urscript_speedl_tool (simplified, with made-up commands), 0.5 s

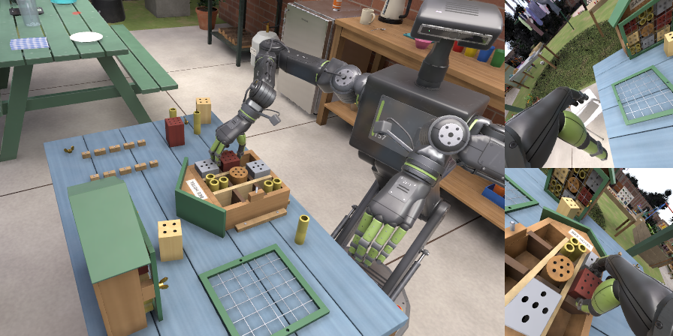R -19 668 934, -3 100 1, -85 -2 -53, 53, tips 19 17 125, 21 86 125, 4 83 125, -10 40 66, -21 39 60. L 269 503 480, 0 100 0, 72 0 69, 96, tips 15 12 123, 21 -106 124, 4 -106 125, -13 -107 122, -28 -104 102. Base. Camera 771, 5 60 80, 100 -8 0

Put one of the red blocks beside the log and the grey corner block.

right: speedl(in_tool([-0.001, 0.002, 0.001, 0.00, 0.00, 0.00]), a=5)
right: rq_move(103)
right: set_thumb([0.001, -0.018, 0.001])
right: set_index([0.000, -0.004, 0.000])
right: set_middle([0.000, -0.003, -0.001])
right: set_ring([0.000, 0.000, 0.000])
right: set_little([0.000, 0.000, 0.000])
left: speedl(in_tool([0.000, -0.001, 0.000, 0.00, 0.00, 0.00]), a=5)
left: rq_move(0)
left: set_thumb([0.000, 0.000, 0.000])
left: set_index([0.000, 0.000, 0.000])
left: set_middle([0.000, 0.000, 0.000])
left: set_ring([0.000, 0.000, 0.000])
left: set_little([0.000, 0.000, 0.000])
set_base([0.000, 0.000, 0.000])
